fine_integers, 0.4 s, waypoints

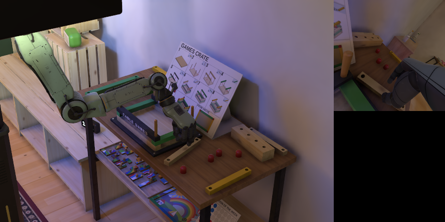R 590 -230 65, -1 0 -100, 24 -97 -1, 18, tips 20 30 149, 20 82 150, 8 52 90, -13 48 80. Base. Camera -540 -1614 1289, 51 68 -52, 80 -60 0
59046,-22966,6462,-31138,-3828,126,1796,1967,3018,14875,2009,8207,15038,830,5240,8955,-1342,4836,7974,0,0,0

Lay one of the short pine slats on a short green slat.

59045,-22995,2069,-31229,-3563,28,1792,1954,3027,14874,2055,8222,15032,826,5239,8964,-1344,4835,7984,-17,0,3
